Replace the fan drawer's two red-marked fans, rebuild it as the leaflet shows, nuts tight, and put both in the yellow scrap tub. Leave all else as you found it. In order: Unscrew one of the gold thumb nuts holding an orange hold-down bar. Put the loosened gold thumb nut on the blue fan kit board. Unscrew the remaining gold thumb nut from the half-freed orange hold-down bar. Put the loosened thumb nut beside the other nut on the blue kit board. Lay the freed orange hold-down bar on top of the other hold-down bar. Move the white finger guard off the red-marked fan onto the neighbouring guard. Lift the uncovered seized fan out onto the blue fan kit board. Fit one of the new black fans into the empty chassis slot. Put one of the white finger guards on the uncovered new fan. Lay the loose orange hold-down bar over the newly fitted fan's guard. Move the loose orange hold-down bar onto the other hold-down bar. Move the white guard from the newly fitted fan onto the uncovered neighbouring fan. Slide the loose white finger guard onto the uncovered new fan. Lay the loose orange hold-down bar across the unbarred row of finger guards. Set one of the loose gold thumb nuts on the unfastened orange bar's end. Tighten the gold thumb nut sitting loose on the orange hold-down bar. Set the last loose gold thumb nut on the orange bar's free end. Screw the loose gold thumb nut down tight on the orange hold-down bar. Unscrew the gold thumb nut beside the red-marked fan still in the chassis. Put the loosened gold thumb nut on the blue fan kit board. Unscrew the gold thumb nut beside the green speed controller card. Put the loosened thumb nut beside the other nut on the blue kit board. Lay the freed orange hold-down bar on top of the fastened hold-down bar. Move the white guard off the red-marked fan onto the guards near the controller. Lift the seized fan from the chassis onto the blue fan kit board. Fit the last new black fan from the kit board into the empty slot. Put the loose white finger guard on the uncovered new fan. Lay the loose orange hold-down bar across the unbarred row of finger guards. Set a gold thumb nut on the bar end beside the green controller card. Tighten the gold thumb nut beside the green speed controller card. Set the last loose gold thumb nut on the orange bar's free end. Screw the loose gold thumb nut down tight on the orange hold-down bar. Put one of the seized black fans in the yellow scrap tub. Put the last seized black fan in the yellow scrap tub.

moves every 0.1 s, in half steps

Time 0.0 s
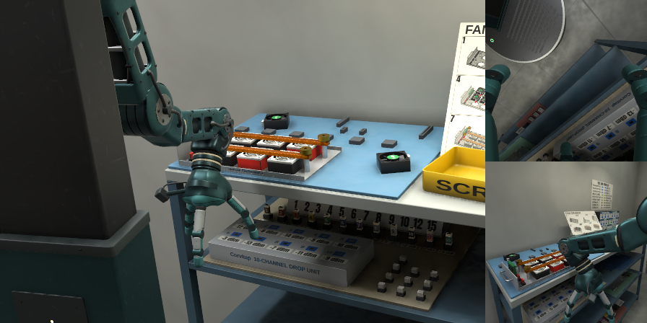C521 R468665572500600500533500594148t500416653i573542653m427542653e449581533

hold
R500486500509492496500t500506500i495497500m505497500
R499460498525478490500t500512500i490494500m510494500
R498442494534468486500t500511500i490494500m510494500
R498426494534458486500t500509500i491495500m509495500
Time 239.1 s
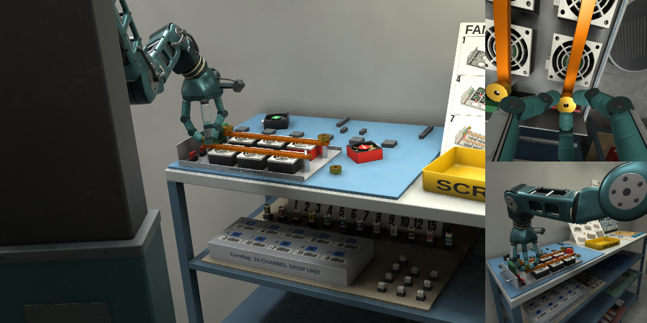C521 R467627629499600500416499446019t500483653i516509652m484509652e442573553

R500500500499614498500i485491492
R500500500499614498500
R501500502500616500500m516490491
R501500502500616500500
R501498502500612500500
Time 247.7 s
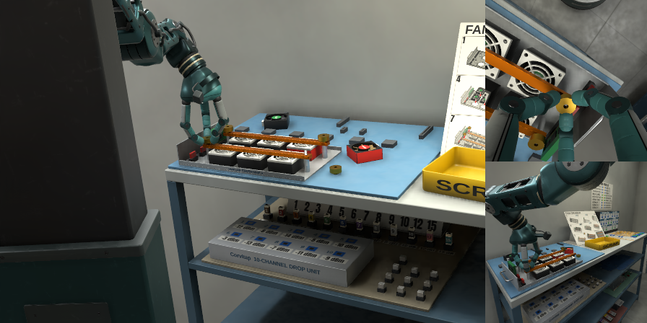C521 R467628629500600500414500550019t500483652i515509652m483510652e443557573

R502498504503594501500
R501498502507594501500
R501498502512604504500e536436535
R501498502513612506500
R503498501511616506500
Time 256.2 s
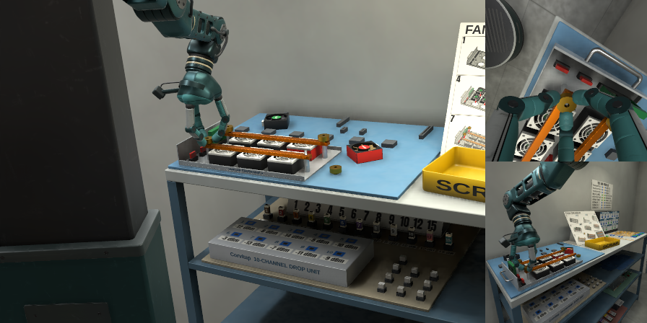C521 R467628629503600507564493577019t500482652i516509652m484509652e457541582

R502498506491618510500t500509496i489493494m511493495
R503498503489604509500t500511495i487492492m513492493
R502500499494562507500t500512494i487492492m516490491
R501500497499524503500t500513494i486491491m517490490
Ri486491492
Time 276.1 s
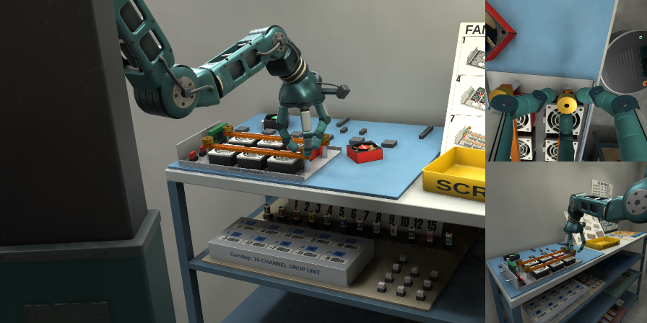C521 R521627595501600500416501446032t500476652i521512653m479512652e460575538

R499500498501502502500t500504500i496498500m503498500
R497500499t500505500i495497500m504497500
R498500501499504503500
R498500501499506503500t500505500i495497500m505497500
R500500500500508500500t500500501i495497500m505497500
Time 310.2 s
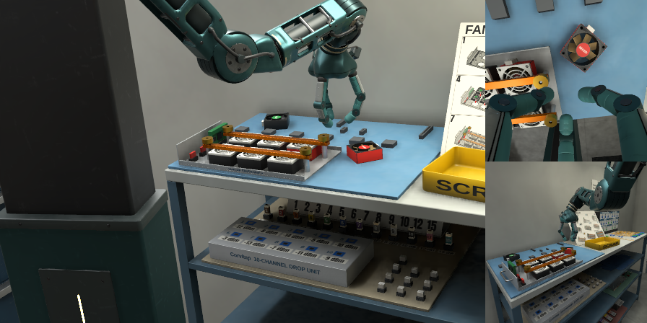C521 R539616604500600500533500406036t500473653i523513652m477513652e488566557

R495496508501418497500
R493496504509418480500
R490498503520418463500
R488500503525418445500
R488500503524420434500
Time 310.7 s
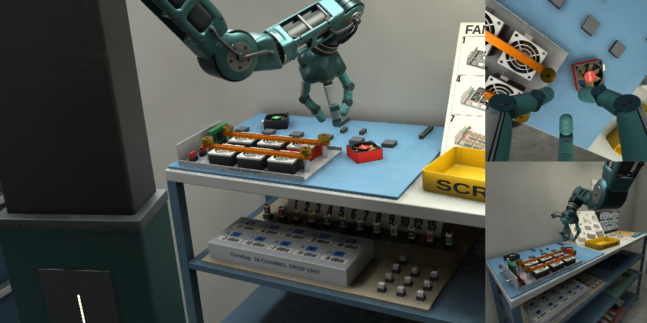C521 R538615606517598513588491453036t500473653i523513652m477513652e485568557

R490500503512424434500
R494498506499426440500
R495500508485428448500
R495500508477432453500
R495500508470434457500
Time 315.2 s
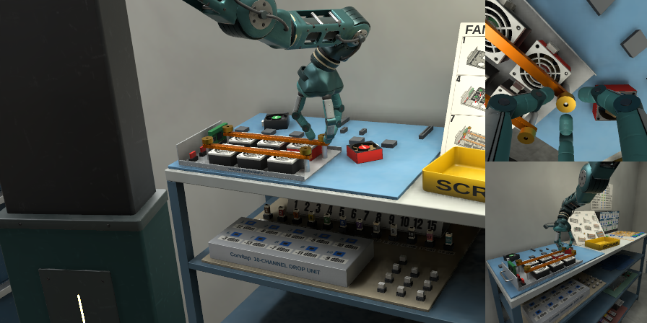C521 R532627613500600500595500469036t500473653i523513652m477513652e496553570

R500500500500560500500
R500502500500540500500
hold
hold
R500500500500500500500
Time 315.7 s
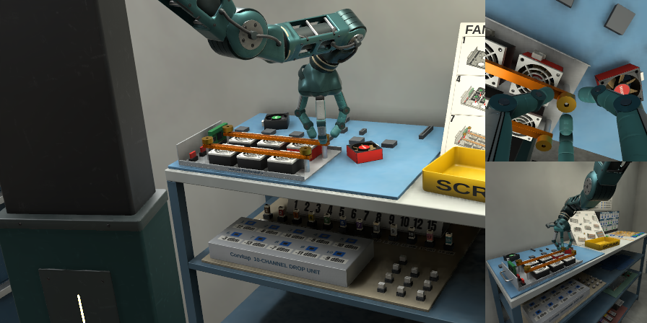C521 R532627613500600500579500438036t500473653i523513652m477513652e492559566

hold
Rt500502500i499500500m501500500
Rt500505500i496498500m504498500
R502502499502496499500t500505500
Rt500505500m504498500
R500500500500494500500t500505500i496498500m504498500
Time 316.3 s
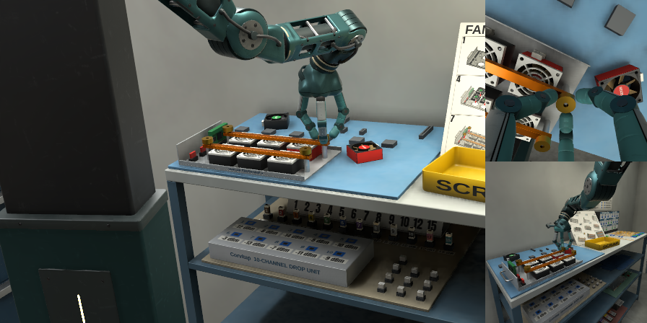C521 R532628613500600500580500440027t500479653i519511652m481511652e492559566

R500500500500492500500t500505500m504498500
R500500500500490500500t500500499i496498500m504498500
R500500500500468500500t500499499i496498500m504498500
R500500500500438500500i496498500m499500500
R503500501499418498500t500509497i492495496m509495496
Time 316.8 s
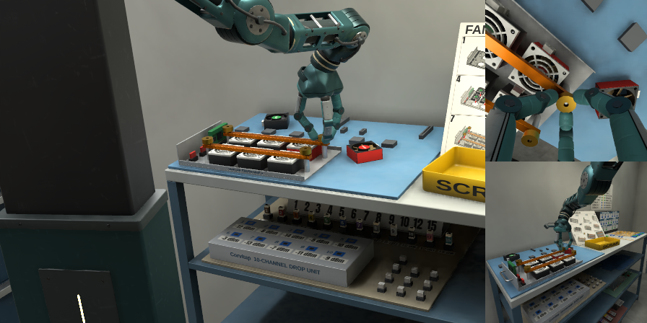C521 R533628613500600501595500468023t500479652i516509653m483510653e496554569

R500500500501402495500t500518492i481489488m519489488
R496498500503390489500t500522490i477487484m525486484
R496498500503384489500t500518491i482489488m519489488
R497498499499382491500
R497498499497382495500t500520490i480488486m521488486
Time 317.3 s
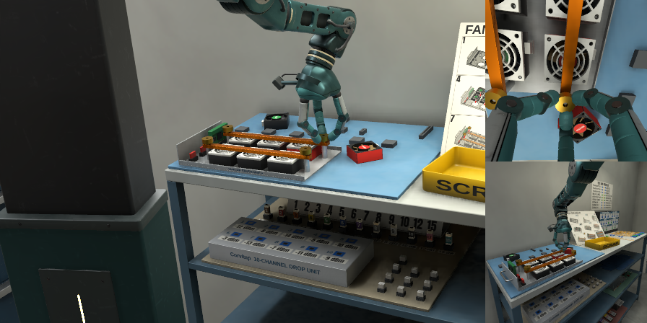C521 R533628613506600505577492563019t500481652i515509652m485509652e498542580

R498498501495382499500t500522489i477486484m524486484
R500498500489382502500t500524487i474485481m526485481
R500498500489386504500i475485482
R500498500492402502500m526485482
R499498498496420500500
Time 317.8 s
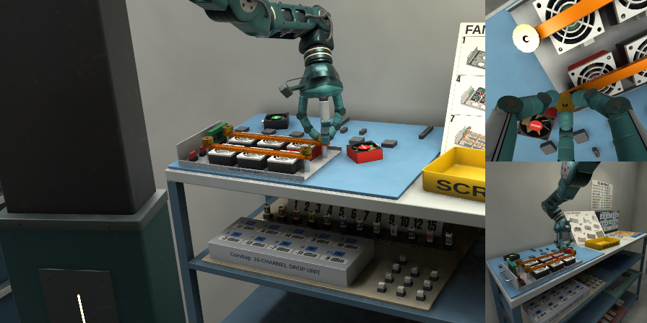C521 R532628613500600500491500600018t500482652i514508651m485508651e491546585

R499498498499430498500t500522489i478487485m523487485
R501498497500422500500t500523488i476486484m525486484
R501498497502404499500t500524487i475485482m526485482
R501498497502388499500
R501498497502382499500
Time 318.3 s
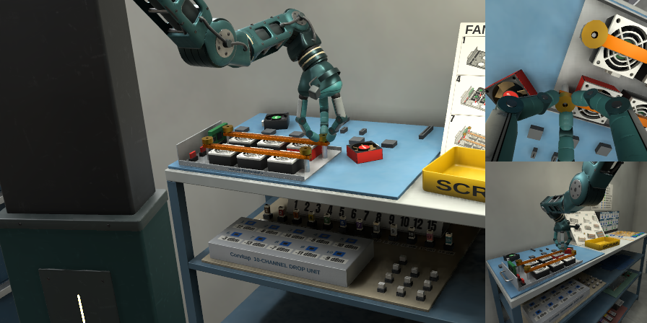C521 R532628613499600499420500560018t500481652i514508651m485508651e477564575

R501498497502382499500
R501498497502382499500
R502500499502382499500
R502500499503384501500
R502498499504406500500
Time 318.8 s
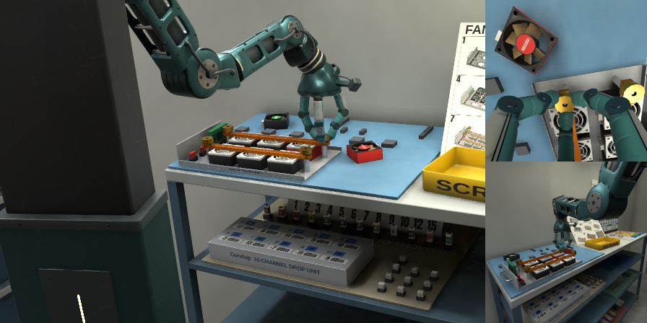C521 R532628613500600498405499470018t500481652i514508651m486508651e470574561

R503498501504450500500t500525486i476485483
hold
hold
Rt500520490i480488488m521488487
Rt500508497i492495496m508495496
R503498501502504499500t500499500i501500500m499500500
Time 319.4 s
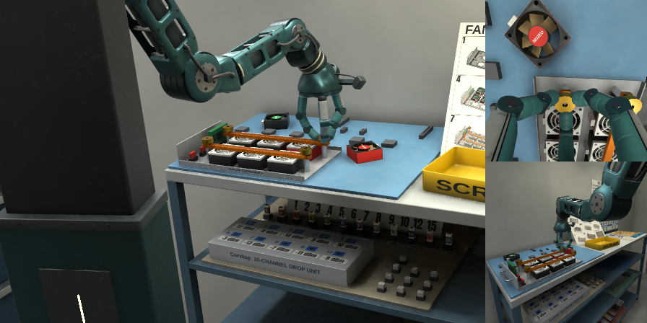C521 R532628613500600499413500450019t500481652i515508652m485509652e469575558

Rt500499500
R503498501501506502500t500498500i501501500m499500500
R501500502501516502500t500498499i502501499m499500499
R501500502501552502500t500497499i503502499m498501499
R499500503500590500500
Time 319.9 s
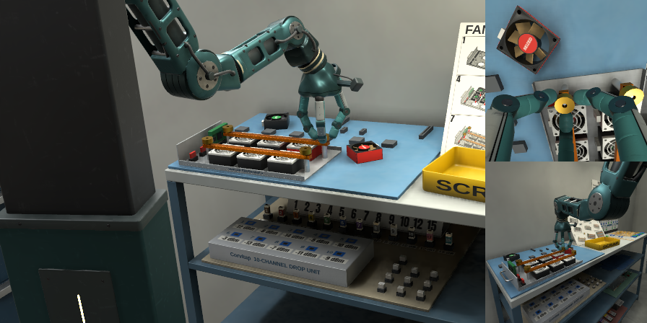C521 R532627612499600500403499474027t500477652i518510651m481511652e469574560

R500498504502612499500t500499500i502501500m499501499
R499500503502616499500i502501501m499501500
R501500502500616500500t500499501i502501501m498501501
R503500501498616501500i502501501
R501498502497614499500
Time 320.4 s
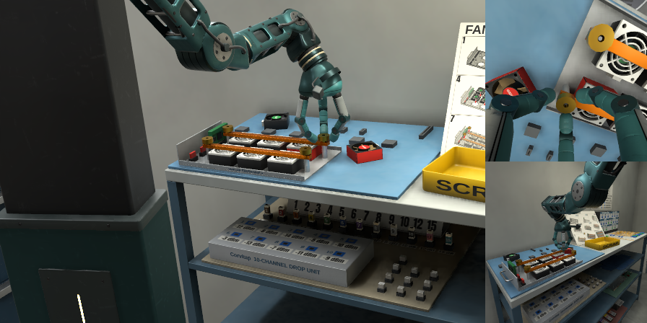C521 R532628613500600501422499563031t500476652i520512652m480512652e476565573

R501498502499612498500
R500500500500600500500
R500500500500588500500
R500500500503584501500
R501498497508594498500
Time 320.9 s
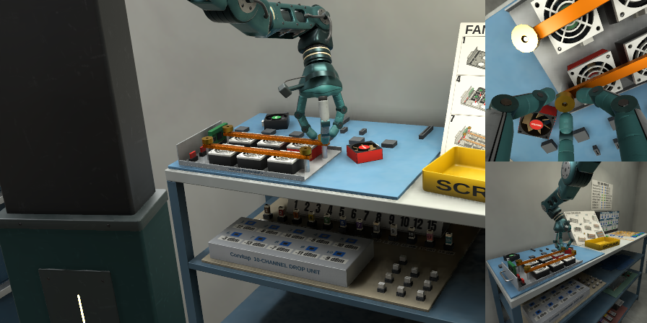C521 R532627613501600502508498600032t500475653i521512652m479512652e490546585

R500498496511608496500
R498500497510614497500
R498500497507614500500
R500500500505614504500
R500502500501614509500
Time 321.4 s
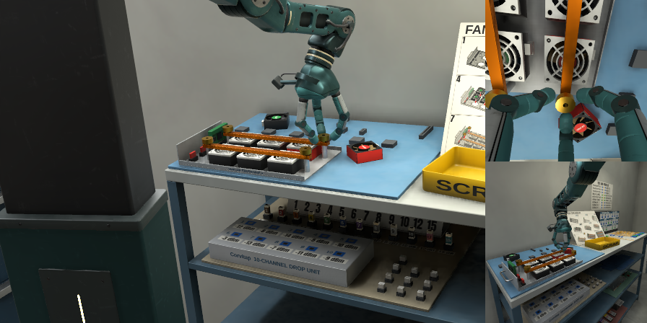C521 R532628613506600504589493544032t500475653i521512652m479512652e497543580

R503500501497614511500
R502500499496610512500
R499502498498598508500
R499500498500584504500
R499498498503580501500
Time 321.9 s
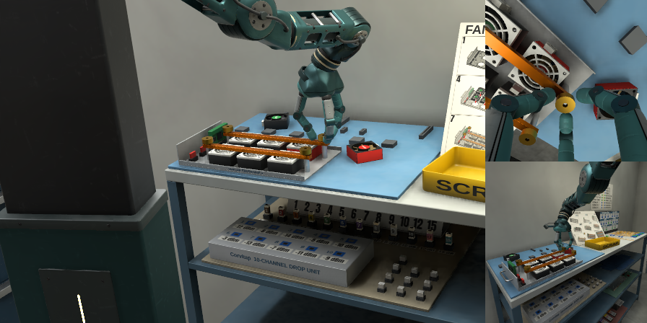C521 R533627613500600500591500458032t500475653i521512652m479512652e497552570

R500500500502594499500
R499502498500606500500
R497500499500614500500
R497500499500614500500
R497500499500614500500
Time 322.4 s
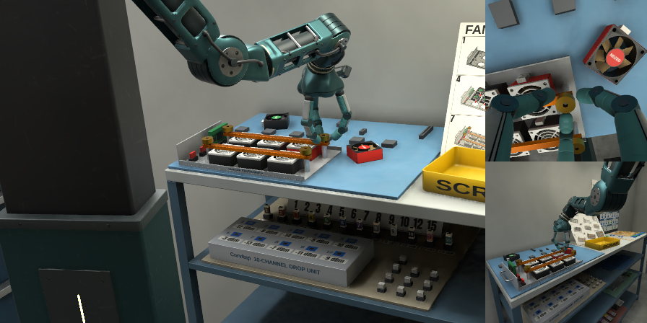C521 R532628613500600500526500403032t500475653i521512652m479512652e482569559

R498500501500614500500
R498500501499614498500
R499500503501604497500
R501498502502564499500
R501498502502524499500
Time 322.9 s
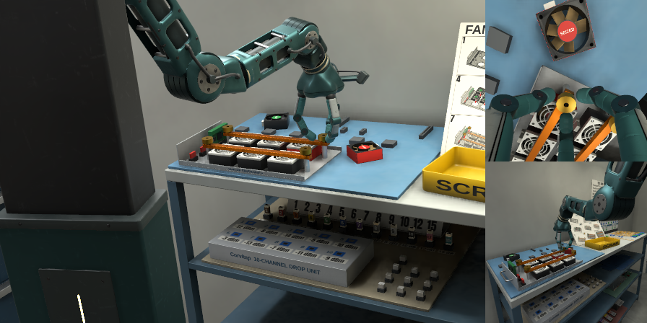C521 R532627613500600500440500420032t500475653i521512652m479512652e471575556

R500500500500504500500
hold
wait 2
Rt500501500
R500500500498498501500t500505500i496498500m504498500
R500500500498496501500t500505500
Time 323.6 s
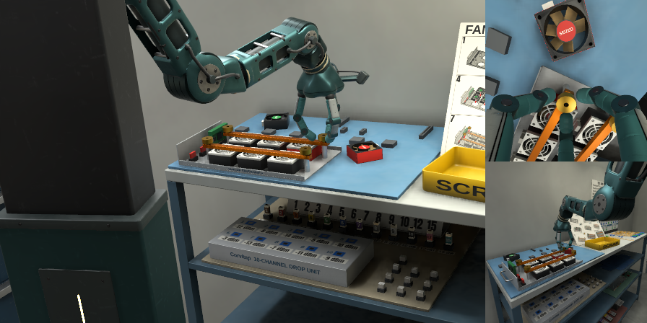C521 R532627613500600500440500420031t500476653i521512652m479512652e471575557

R500500500500496500500t500505500m504498500
R500500500500494500500t500505500i496498500m504498500
R500500500500492500500t500501500i496498500m504498500
R498500501500484500500t500502499i499500500m501499500
R499502498500450500500t500506497i494496496m507496496
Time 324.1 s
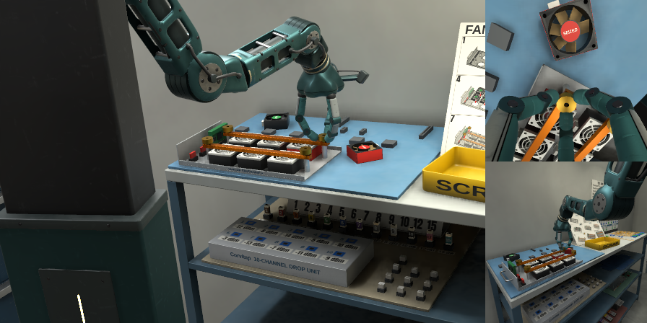C521 R532627613500600500447500415022t500480653i517510653m483510653e472575557

R499502498498410501500t500512495i488493493m513493493
R500500500501390502500t500515493i484491491m516491491
R500500500501386502500
R502500499501384502500
R502498499501384502500t500513494
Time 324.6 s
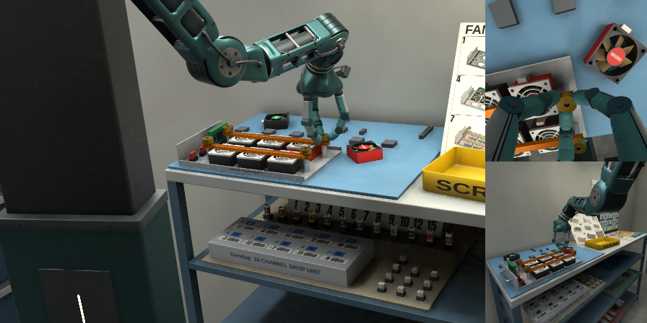C521 R532628613500600499525499403019t500482652i516509652m485509652e483568560

R503498501501384502500
R501498502501388502500
R501498502500406500500
R501498502500426500500
R501498502500438500500
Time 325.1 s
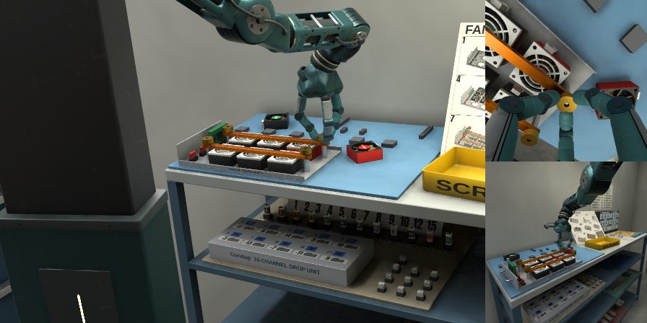C521 R532628613500600500593500463019t500482652i516509652m485509652e497552570

R501500502501434497500
R501500502502416492500e524422548
R499498503503398489500
R499498503503388489500
R499498503499386491500
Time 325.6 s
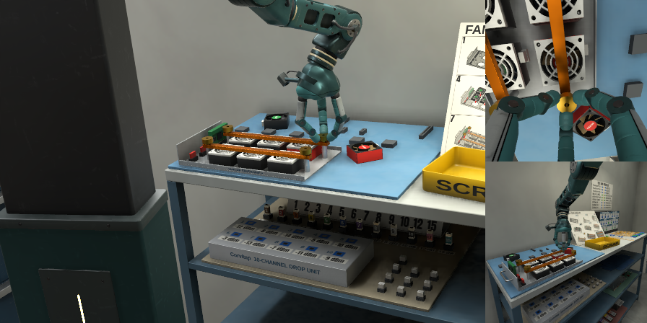C521 R532628612504600504589494545019t500482652i516509652m485509652e500539580

R499498503496384493500e476496533
R499500503492384498500e471502529
R500500504489384502500
R500500504489388504500
R499500503494404501500
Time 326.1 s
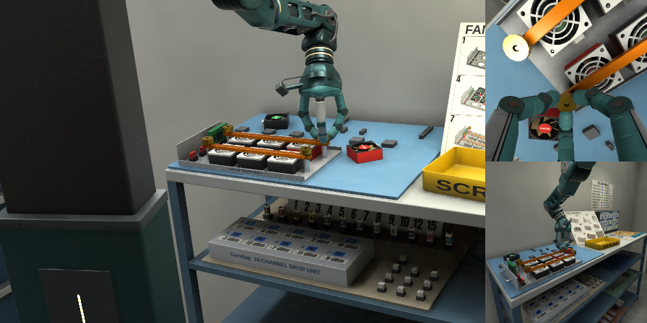C521 R533628613499600501507499600019t500482652i516509652m485509652e493542586

R498500501497422499500
R498500501499428498500
R497500502501418497500
R497500502502400499500
R497500499502388499500
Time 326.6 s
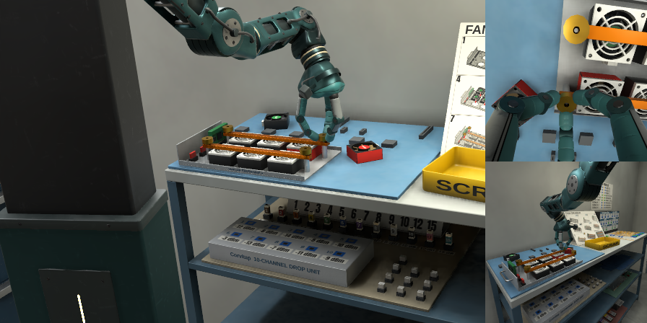C521 R533628613499600500445499583019t500482652i516509652m485509652e480561577

R497500499501384497500
R497500499501384497500
R497500499502382499500
R497500499503384501500
R499500498503386498500i485490491m514492492
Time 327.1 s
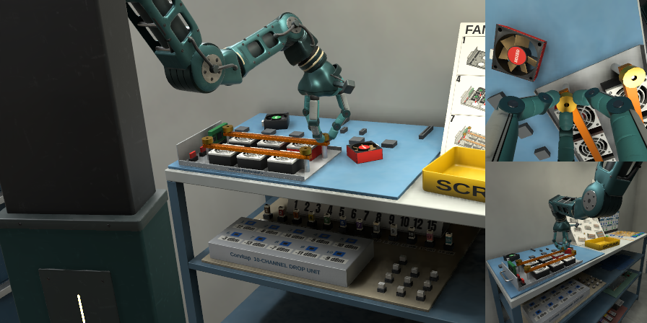C521 R532627613498600499401498484019t500482652i516509652m485509652e471573563

R499500498503418498500
R499498498503462498500
R500500500502490499500i485490492
Ri485490492
Rt500511495i486491493m513493493
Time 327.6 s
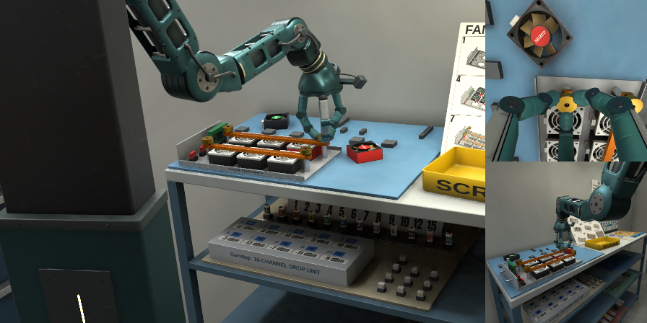C521 R532627613500600499414500449019t500482652i516509652m485509652e470575559

Rt500505498i494496497m506497497
R499500498500502500500t500499500i500500499m499500500
Ri501500500
R500502500500502500500t500499500i501501500m499501500
R500500500500506500500t500498500i502501500m498501500
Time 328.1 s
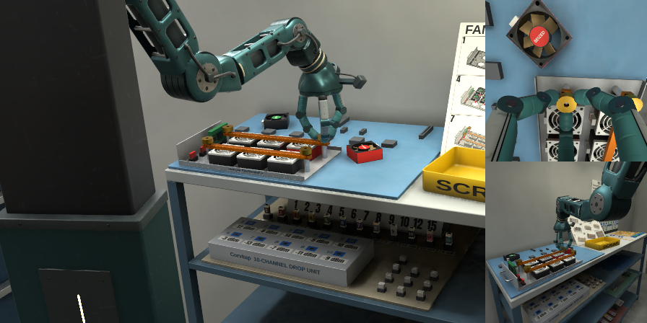C521 R532628613500600500413500450023t500480653i518510652m483510652e470575559

R500500500500510500500t500496500i503502500m497502500
R500500500500540500500t500495499i504502500m496502500
R500500500500580500500i502501500
R499498503500606500500t500498500
R499500503499614498500i501500500
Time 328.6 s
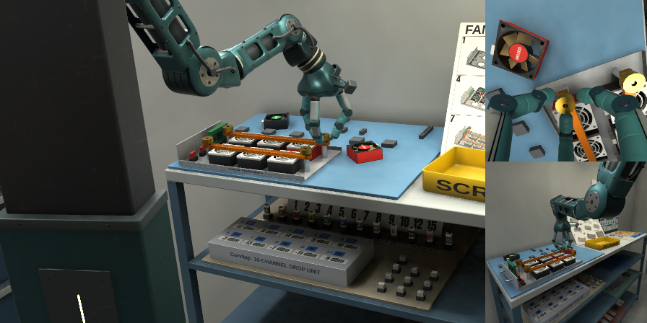C521 R532628613499600500400499498032t500475652i521512652m479512652e471573564

R501500502499616498500
R501500502499616498500
R501498502500614500500
R501498502500614500500
R502498499498592501500
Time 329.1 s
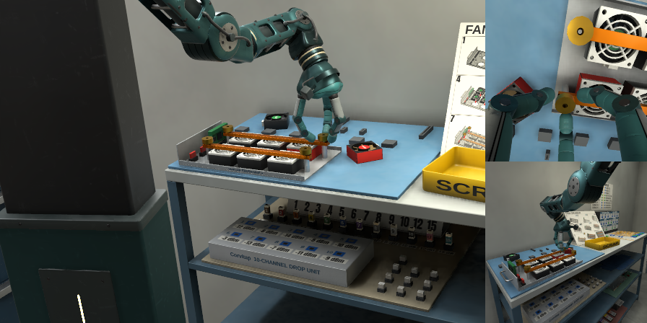C521 R532628613500600500439500580033t500475652i521512652m479512652e481560578

R502498499497562499500
R500500500500542500500
R500500500500534500500
R500500500500534500500
R501500502500534500500e533440524
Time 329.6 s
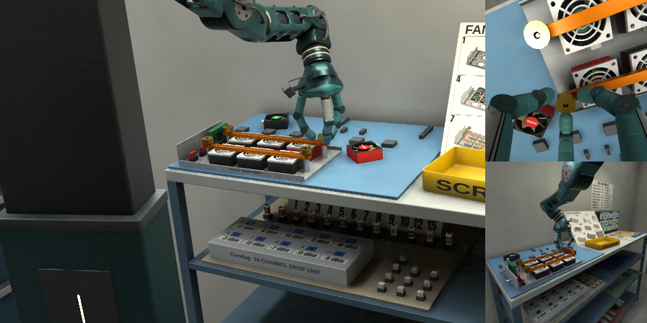C521 R532628613500600499486501599033t500475652i521512652m479512652e489548584

R500500500503542501500e537432522
R497498499506562499500
R498500497509580495500e524480490
R498498497509586495500e517504483
R499498498506582499500e512510474
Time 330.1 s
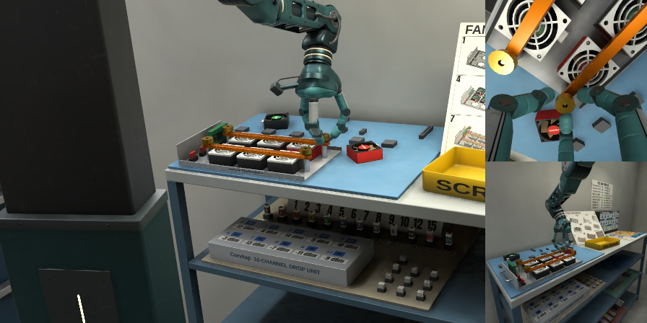C521 R532627613504600504546495589033t500475652i521512652m479512652e496539585

R499500498504578500500e519500481
R502500499504582502500
R503498501503588505500
R502502499500596507500
R501500502496602509500e517508474
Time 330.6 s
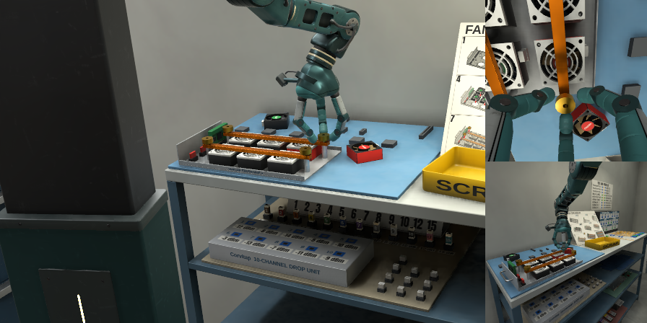C521 R532628613505600503595495530033t500475652i521512652m479512652e501539580

R501500502496602512500e497542460
R500500500498586508500
R499502498499570503500
R499500498500564500500
R499500498500576500500
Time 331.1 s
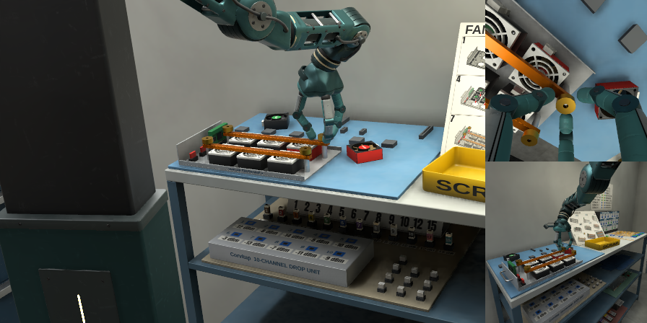C521 R532627613500600499590500457033t500475652i521512652m479512652e496554569

R499500498499596498500
R499502498499610498500
R499500498501614497500
R498500501502614499500
R498500501500614500500
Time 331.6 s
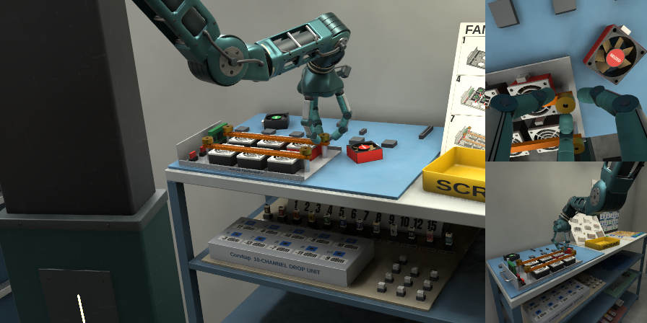C521 R532628613500600499517499401033t500475652i521512652m479512652e481570559

R498500501499614498500
R498500501499614498500
R499500503502586499500
R501498502502542499500
hold
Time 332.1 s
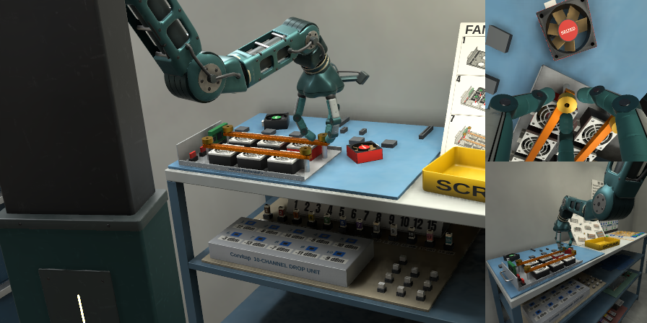C521 R532627613500600500441500420033t500475652i521512652m479512652e471575557

R500500500
hold
hold
R500500500500498500500t500503500i498499500m502499500
R499500498500496500500t500505500i497498500m504498500
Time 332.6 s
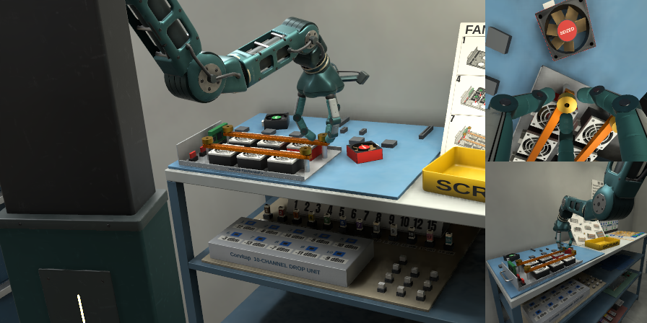C521 R532627613500600500440500420033t500475652i521512652m479512652e471575557

R499500498500496500500t500505500
R500500500500494500500t500505500i497498500m504498500
R500500500500492500500t500505500i497498500m504498500
R500500500500486500500t500505500i497498500m504498500
R499500498500450500500t500502499i498499499m502499499
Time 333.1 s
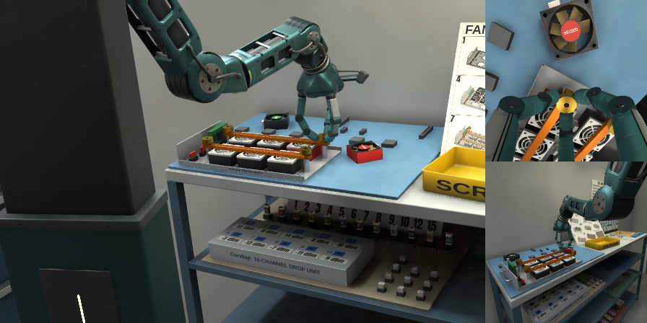C521 R532627613500600500447500415022t500482653i518510652m483510653e472575556

R499502498500412500500t500507496i492495496m509495495
R499502498500388500500t500512494i486492493m514492492
R500500500500380500500t500514493i485491492m515491491
R500500500501376502500
R500498500501376502500
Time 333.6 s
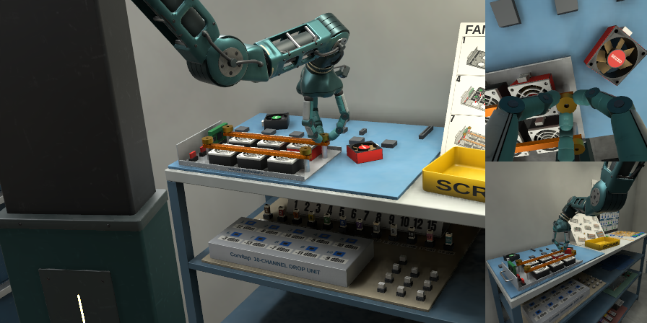C521 R532628613501600500538499408019t500483652i516509652m485509652e484568560

R500498500500376500500t500512494
R500498500500376500500
R501498502499376498500
R501498502501376495500
R500498500502376492500
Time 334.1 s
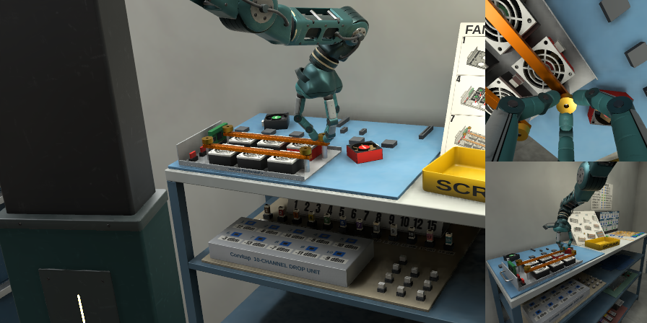C521 R532628613502600500599498483019t500483652i516509651m484509652e499547574

R500498500501378490500
R500498500499378491500
R501498502497376495500
R501498502495374499500
R502498503491376501500
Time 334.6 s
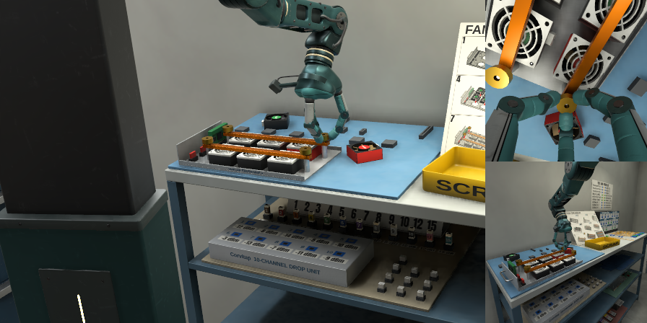C521 R532628613503600504549495587019t500483652i516509652m484509652e496540584

R502498503491388501500
R500498504493402500500
R499500503497410499500
R499500503500400500500
R499500503502386499500
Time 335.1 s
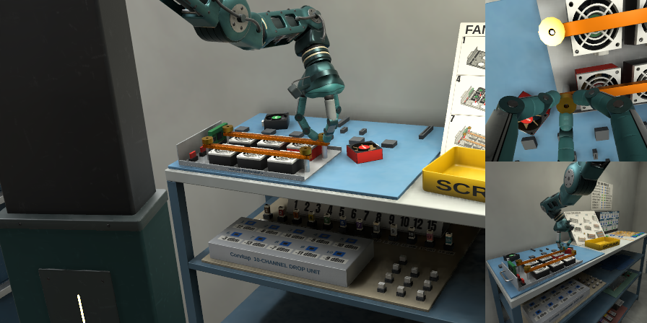C521 R532628613499600500470500595019t500483652i516509651m484509652e484556580

R499498503501378497500
R497498502502376496500
R497500502503374498500
R498500501502374499500
R498498501502378499500
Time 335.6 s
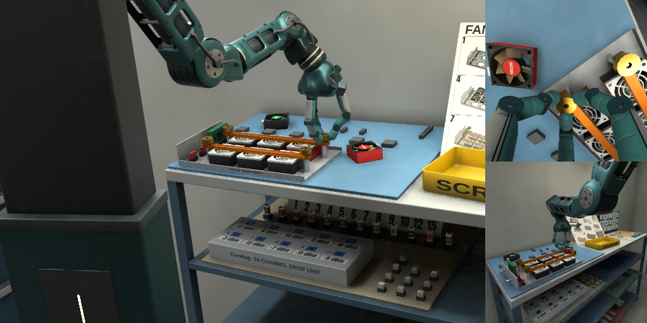C521 R532628613499600499400499505019t500482652i516509651m484509652e471572565

R497498499503386498500
R498498501505418497500m515490492
R498498501503462498500
Rm515490492
Rm515490491
